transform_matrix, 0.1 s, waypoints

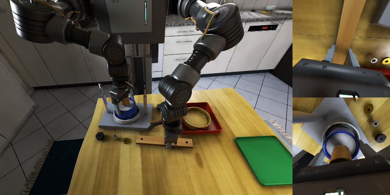R 411 -27 865, 0 0 -100, 87 -49 0, 99. L 559 178 783, 0 0 -100, -100 7 0, 37. Base. Camera 871 103 1324, -75 -4 -66, -3 100 -3
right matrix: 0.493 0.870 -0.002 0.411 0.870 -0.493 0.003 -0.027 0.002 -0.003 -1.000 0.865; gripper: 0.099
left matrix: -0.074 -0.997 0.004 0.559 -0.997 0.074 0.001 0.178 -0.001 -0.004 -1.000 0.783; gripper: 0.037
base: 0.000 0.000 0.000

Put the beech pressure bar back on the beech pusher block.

right matrix: 0.482 0.876 -0.005 0.410 0.876 -0.482 0.002 -0.026 -0.001 -0.005 -1.000 0.865; gripper: 0.110
left matrix: -0.070 -0.998 0.004 0.559 -0.998 0.070 0.000 0.177 -0.001 -0.004 -1.000 0.783; gripper: 0.025
